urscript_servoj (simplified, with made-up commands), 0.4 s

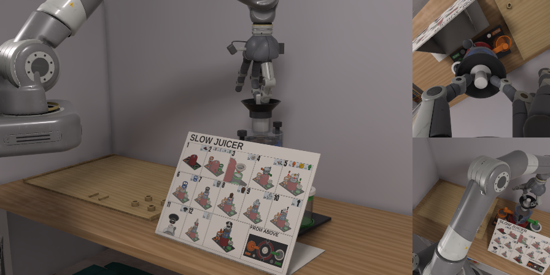R joints -24 40 -22 77 -6 79 -108, 690 117 358, -1 2 -100, 7 100 2, 40, tips 0 -33 175, 30 120 161, 0 30 178, -30 118 162. Torso joints 979. Base. Camera 63 -1300 595, 30 93 -22, 95 -31 -2
servoj([-0.4244, 0.6902, -0.3887, 1.3485, -0.1038, 1.3710, -1.8858])
rq_move(189)
set_thumb([0.000, -0.033, 0.175])
set_index([0.030, 0.120, 0.161])
set_middle([0.000, 0.030, 0.178])
set_ring([-0.030, 0.118, 0.162])
set_torso([0.979])
set_base([0.000, 0.000, 0.0000])

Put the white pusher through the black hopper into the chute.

servoj([-0.4245, 0.6874, -0.3890, 1.3451, -0.1078, 1.3780, -1.8870])
rq_move(188)
set_index([0.030, 0.124, 0.158])
set_ring([-0.030, 0.124, 0.158])
set_base([0.000, 0.000, 0.0001])
